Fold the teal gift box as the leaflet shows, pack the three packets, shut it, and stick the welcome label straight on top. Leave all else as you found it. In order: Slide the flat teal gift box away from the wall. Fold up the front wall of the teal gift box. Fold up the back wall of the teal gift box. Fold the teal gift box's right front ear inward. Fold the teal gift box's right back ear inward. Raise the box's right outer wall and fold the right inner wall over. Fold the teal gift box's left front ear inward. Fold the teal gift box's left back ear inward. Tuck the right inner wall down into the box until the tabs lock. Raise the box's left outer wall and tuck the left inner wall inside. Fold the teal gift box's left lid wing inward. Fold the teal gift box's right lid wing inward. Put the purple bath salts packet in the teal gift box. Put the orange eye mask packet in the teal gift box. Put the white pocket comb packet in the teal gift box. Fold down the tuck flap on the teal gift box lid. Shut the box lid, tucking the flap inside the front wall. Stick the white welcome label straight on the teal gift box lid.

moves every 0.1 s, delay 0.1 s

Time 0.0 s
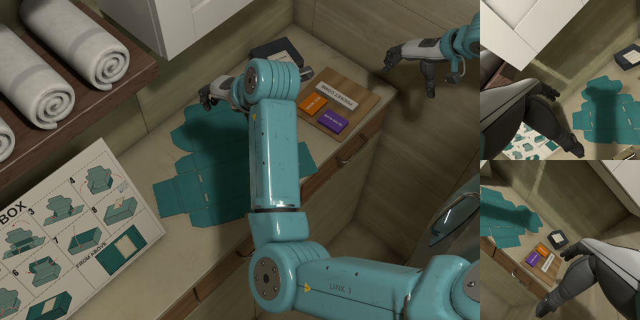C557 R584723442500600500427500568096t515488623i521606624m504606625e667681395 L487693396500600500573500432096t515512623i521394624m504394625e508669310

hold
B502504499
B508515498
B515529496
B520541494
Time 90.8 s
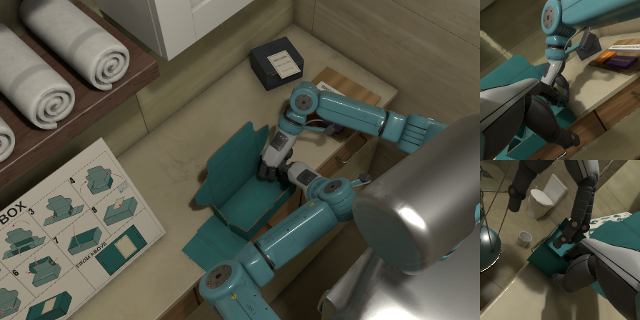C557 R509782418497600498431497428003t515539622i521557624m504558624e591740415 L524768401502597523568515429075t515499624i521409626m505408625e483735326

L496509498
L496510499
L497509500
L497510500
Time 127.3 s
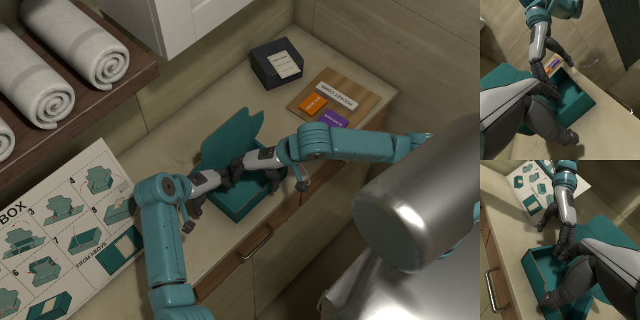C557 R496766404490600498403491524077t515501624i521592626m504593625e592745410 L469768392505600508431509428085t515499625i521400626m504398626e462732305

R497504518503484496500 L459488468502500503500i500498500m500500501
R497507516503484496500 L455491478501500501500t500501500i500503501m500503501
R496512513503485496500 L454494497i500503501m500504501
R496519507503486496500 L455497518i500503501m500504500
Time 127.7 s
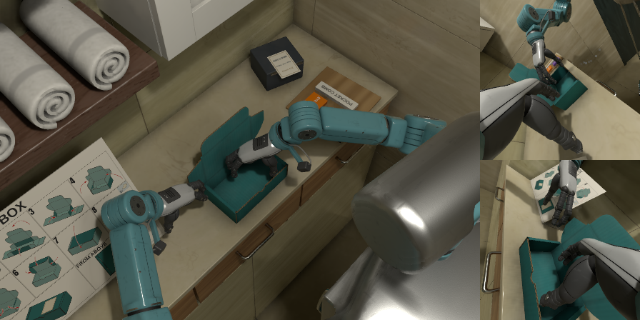C557 R495767411496600502400496499077t515501624i521592626m504593625e590739416 L453762381501599512430510429096t515507624i521396625m504393625e455729295

R495527502503489497500 L469499530m500504500
R494538501 L493500532m500503500
R495539500 L514500523m500502500
R498527499 L524500506
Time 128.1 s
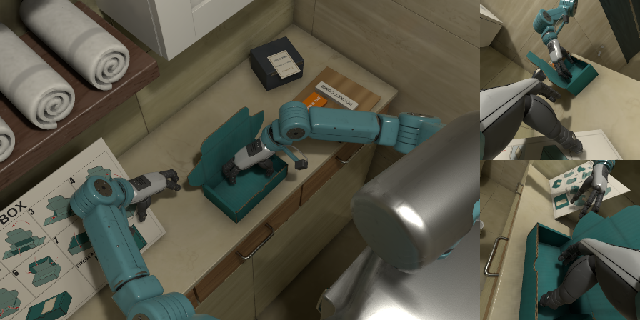C557 R493779414500600505401501484077t515501624i521592626m504593625e587739415 L440761390503599512430510429094t515508624i521398626m504398625e456720309

R499515499 L526500491501499501500
R501517500500500499500 L525502485502499502500
R502519500 L525504488503500503500
Rt501504500i501505499 L527503497503500503500i502499499
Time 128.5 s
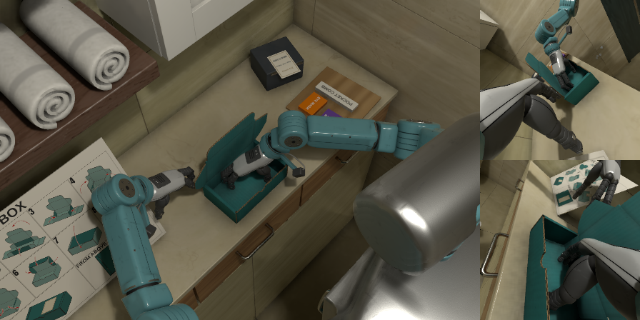C557 R491784413497600505401498484077t515498624i520588626m504593625e587741413 L451761389500599513431509428093t515507624i520400626m504398625e457726303

Ri501507499 L525501505503500503500
Rt501505500 L520499512504500503500i503497499
Rt501506501i501507500 L514498517504501503500
R503519500i501508500 L511498520503501502500i500499500m501495499
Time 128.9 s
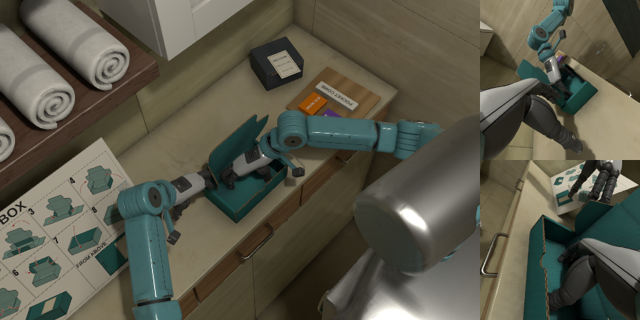C557 R491784413498600505401499484077t515499624i521589625m504593625e587741413 L461761390494598519431509428091t515507624i522399625m504403626e459731299

Rt501506501 L506498522502500502500m501494499
Rt501507501i502509499 L500499522m500494499
L496500522i499501500m500494499
Rt501507501i502510499 L493502520
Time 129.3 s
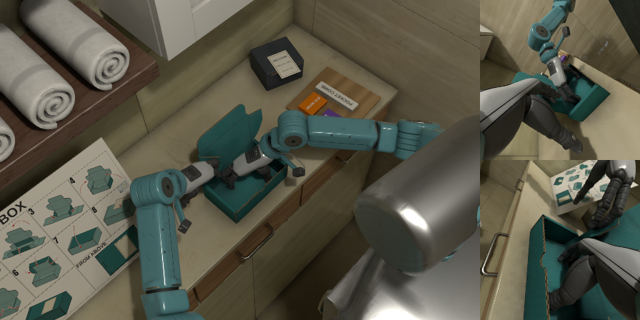C557 R491784413498600505401499484077t515499624i521590625m504593625e587741413 L463760397492597521431510428093t515507624i522398625m505400625e460730304

Rt501508501 L493502516m499495500
Rm500500501 L495502509
Rt501510501i500501500 L499501499m497497500
Ri499499501 L504500488
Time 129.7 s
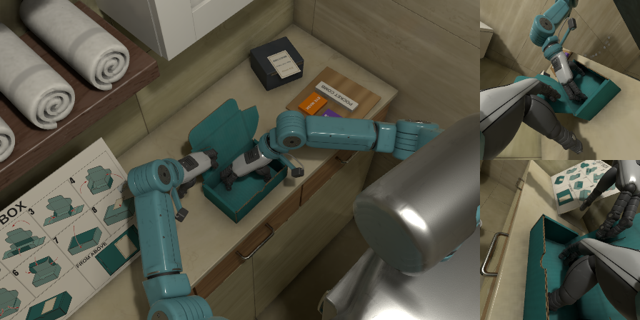C557 R491784413499600506401500484082t515498624i522598625m504592624e586740413 L462760402492597521431510429094t515507624i521399625m506398625e461728310

Rt501511502i499497501 L504501480m497498500
Ri499496501 L500502477499500499500m498500500
Rt501509501i499499500 L494503478498500498500m498501500
Rt501511501i499495501m500498501 L488503483496500497500m499502500
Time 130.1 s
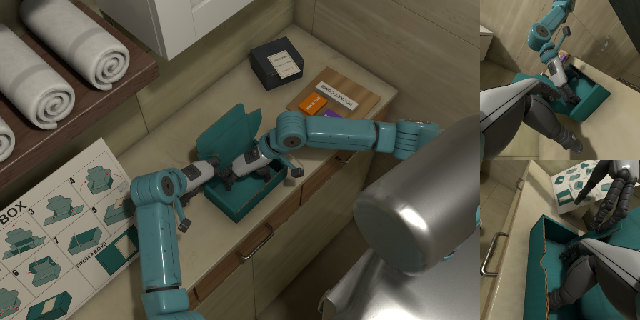C557 R491784413499600506401500484082t515498624i522598625m504592625e586741413 L463760395492597521431510429095t515507624i521399625m503395625e460731303

Rt501518501i499490502m500496501 L483503488496500496500m500502500
Rt501526500i499485502m500493500 L479502492497501497500m501502500
Ri499485501 L481501495497501498500
Rt502527500i499485501 Lm501501500
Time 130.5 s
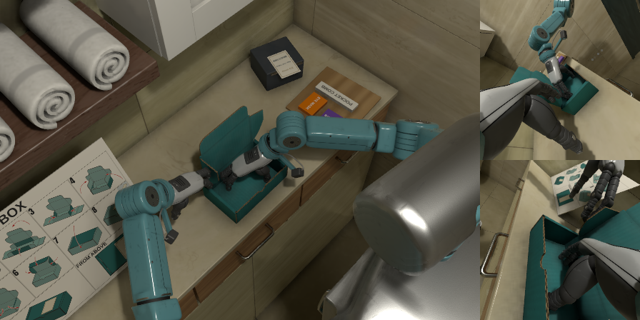C557 R491784413498600506401499484081t514498624i522597626m504591625e586741413 L458761389496598517431510429094t515507624i521399625m503397625e458730299

Rt502520500i500487501m500499500
Rt501512500i500491500m500502500 L499502502
Rt501506500i500494500m500504501
Rt500501501i500497500m500504501
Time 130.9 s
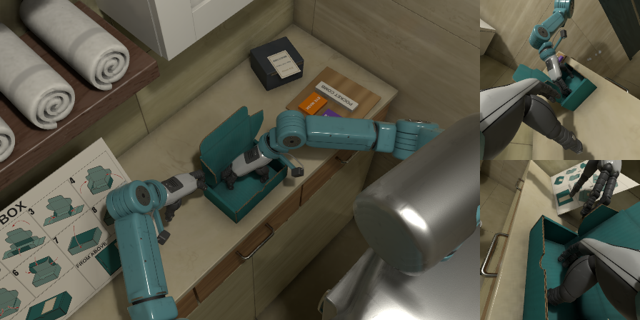C557 R491783413499600506401500484064t515508625i520590626m504585625e586740413 L455761388497599516430509429094t515507624i521399625m504398625e457729300

Rt500498500i501499500m500504500
Rt500497500i501500500 L498501502
Rt500496500i501501500 L498502503
Rt500495500m500501500
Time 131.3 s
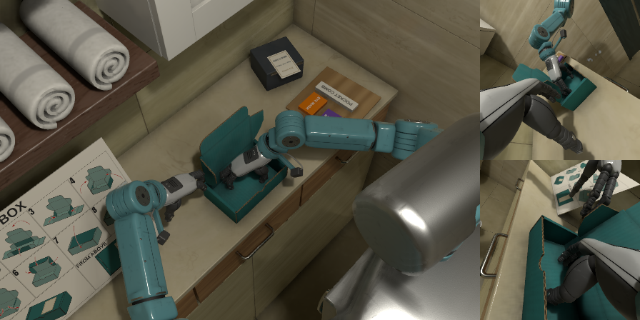C557 R491783413499600506401500484066t515508624i520589625m504590625e586740413 L455761388497599516430509429094t515507624i521399625m504398625e457729300

Ri501502500
L499501502
Rt500495500
Rm500501500 Lt500499500i500502500m500502500
R506513501t500493500i501504500m500503500 L501501495t500496500i500506500m500506500
R506504501t500488501i501508501m500506501 L505501487
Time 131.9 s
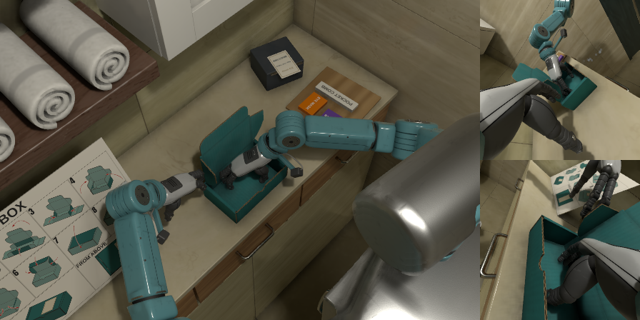C557 R491784413499600506401499484067t515508624i520589625m504591625e586740413 L455761388497599516430509429092t515507625i521401625m504399625e457729300

R507494501500497500500t500485500i501511500m501509500 L513501486499496500500t500496500i500505500m500506500e497506479
R506484501500494500500t500489500i500509500m501508500 L523501489498493500500t500496500i500503500m500505500
R505476502500492501500 L529502491497491500500t500496500
R505474503500491501500m500502500 L529502493497490500500t500495500i500504500
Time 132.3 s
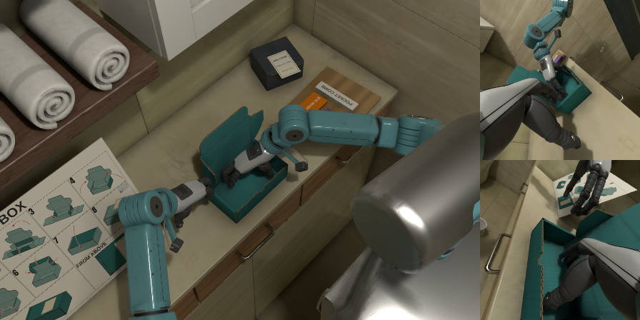C557 R493779414499600505402500478093t515493625i521601626m504601625e588739415 L462761383496599514435508424079t515501625i521407625m504407625e456732293

R512468508499488502500 L527502503497488500500t500500499i500501500
R520462515499484502500 L525503516497485499500t500500499
R529471527498481503500 L525502525496483499500t500501500
R535486536498481503500 L524502526496483500500
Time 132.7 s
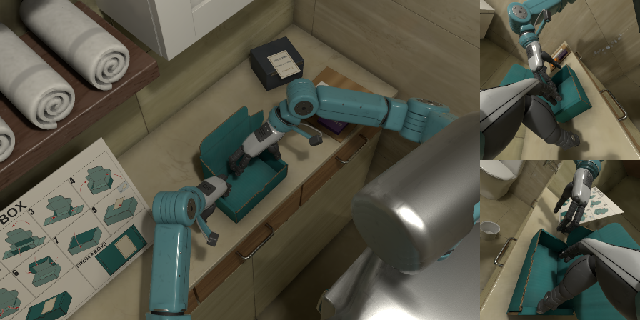C557 R501764420494600503410496456094t515493624i521601626m504602625e593731423 L474762387494600507454503411076t515499624i521408625m504408625e461736296

R536497543498481503500 L523503526496483500500
R534499545500481503500 L522504526496483499500
R533500545500482503500 L521506527496482499500
R533499545499485502500 L519508528497483500500
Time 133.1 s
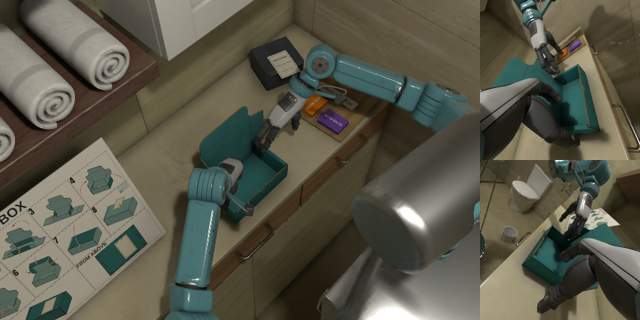C557 R513763436489599500423492436094t515493624i521601626m504602625e599727426 L482763397494600500475499403076t515499624i521408625m504408625e466737305

R524498544499490501500 L516517528498488500500
R513495543 L513527526499494500500
R499496535 L508529517
R489498525 L502525508
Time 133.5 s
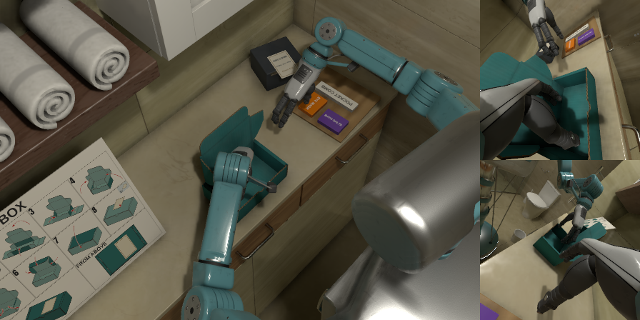C557 R522762455487599497432489428094t515493624i521601626m504602625e595721429 L489771408494600496490495401076t515499624i521408625m504408625e475737316

R484500518 L499522503
R483500518 L498520502
R483500516 L498520502
R478499502 L499517501
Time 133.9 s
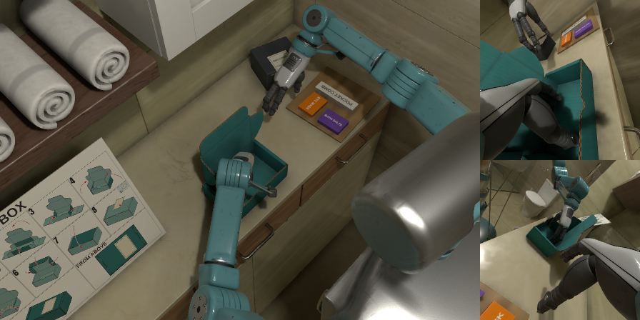C557 R515761463487599497432489428094t515493624i521601626m504602625e580713430 L488780410494600496490496401076t515499624i521408625m504408625e478739317

R474500488 L500513500
R485501481 L500511499
R500501480 L500514498i501498500
R511502480 L500516498
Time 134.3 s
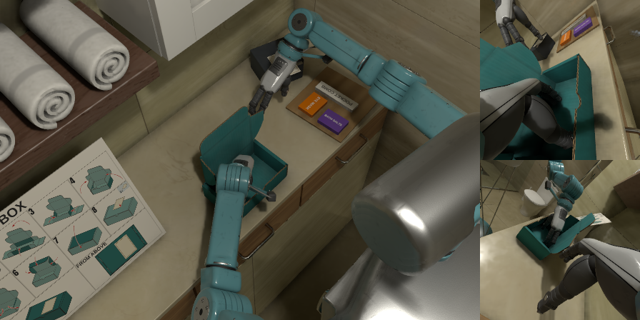C557 R508761457488599498432490428094t515493624i521601626m504602625e572711428 L488783411495600499489498401075t515499624i520410625m504408625e479740317

R514503478501500502500e544523502 Li502496500
R512503476502500503500e542519500 Li502495501
R506503474503500504500i501501499 Li502493501
R497501474503500504500i503502499
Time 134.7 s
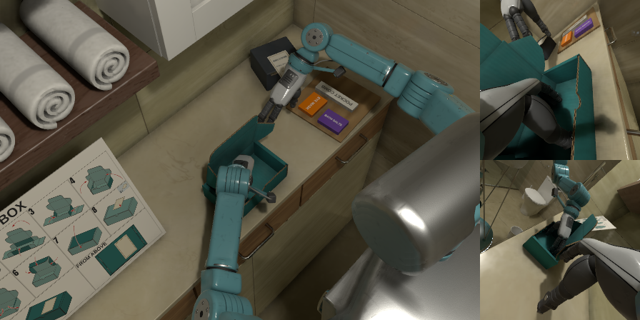C557 R513761448485599501431491428093t515493624i519599626m504602625e590721429 L489783411495600501489500401074t515499624i520412625m504408625e479741316

R490499479503500504500i503504498 Li503491500
R484498485502499504500 Li503491499
R480497489502499503500i500501500m501506499 Li503490499
R478498493503500502500m501507498 Li503488498
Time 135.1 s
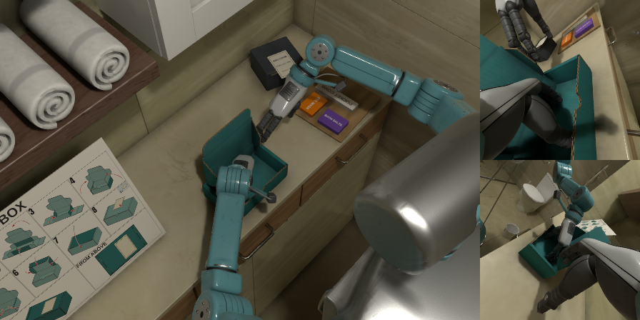C557 R508761440480598505431490428092t515493624i522602625m504598626e595725427 L488783411495600501489501401075t515499624i520411626m504408625e479741315

R478499499i499499501m500507498
R479501504 Li503489499
R480501507m499505499 L500515498i503489499
R484502507 Li503488499
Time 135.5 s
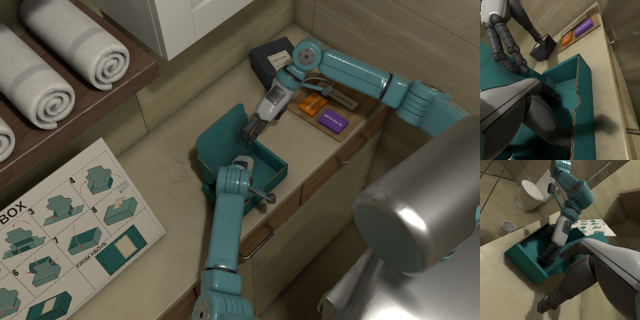C557 R501760439479597507431490428094t515493624i521602625m505602625e589725426 L488784411495600501490500401075t515499625i521410626m504408625e479741315

R491502506m498503500 Li503488498
R500502503 Li503488498
R512501497 Li503487498
R521500495m497501501 Lt501498500
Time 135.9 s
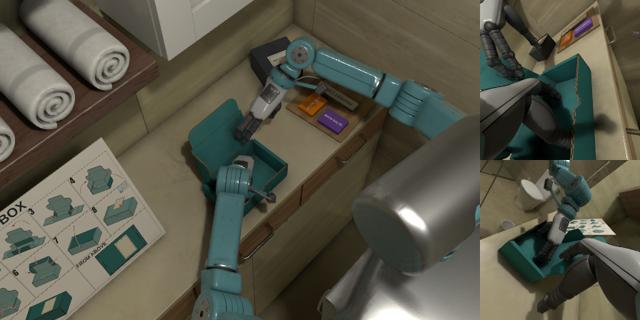C557 R499760440478597507432490428095t515493624i521601626m505604624e585724426 L488784411495600500489499401081t514501624i523401624m503409624e479741316

R525501499500500499500 Li500499500m501498502
R523502506498500498500m498498501 Li498505501m501499502
R518503512497500497500m499498500 Lt501492501i497511502m501501502
R513503516496500497500m500498500 Lt501488501i498513502m501502502
